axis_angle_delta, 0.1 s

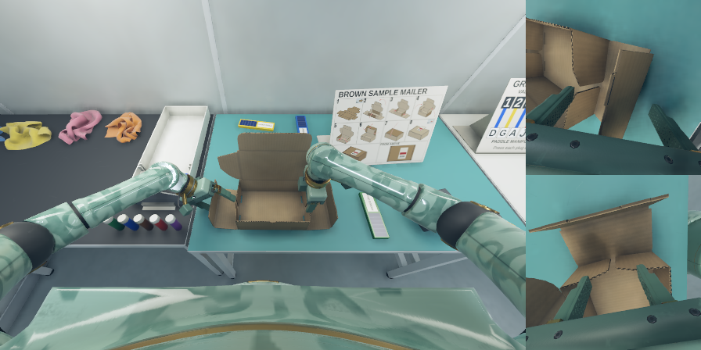R 407 -150 84, 2 0 -100, -100 1 -2, 67. L 410 151 48, 1 -59 -81, -1 81 -59, 110. Base. Head 0 55. Camera 96 0 667, 57 0 -82, 0 -100 0

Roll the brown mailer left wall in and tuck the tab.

right position: 0.0 0.0 -0.8; rotation: 0.10 0.99 -0.08 0.5; gripper: 6.8
left position: 0.1 -0.8 -0.2; rotation: 0.06 -0.98 0.20 0.8; gripper: 11.0
base: 0.0 0.0 0.0
head: 0.1 0.0
